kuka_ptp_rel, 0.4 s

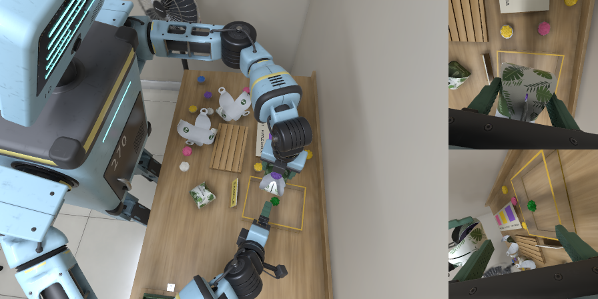R joints 68 48 -70 98 -74 43 -140, 494 -115 963, 18 80 -58, -12 -56 -82, 100. L joints 100 11 -90 74 -91 89 -39, 518 25 1015, 0 0 -100, 98 -21 0, 70. Torso joints 499. Base. Camera 438 -304 1735, -11 46 -88, 98 18 -3

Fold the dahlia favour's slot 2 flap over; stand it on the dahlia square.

R: PTP_REL {A1 2.27, A2 -5.06, A3 -1.86, A4 -0.71, A5 -5.05, A6 -1.23, A7 6.59}
L: PTP_REL {A1 -0.01, A2 -0.06, A3 -0.01, A4 -0.03, A5 -0.01, A6 0.01, A7 0.03}
L: GRIP(67.1)
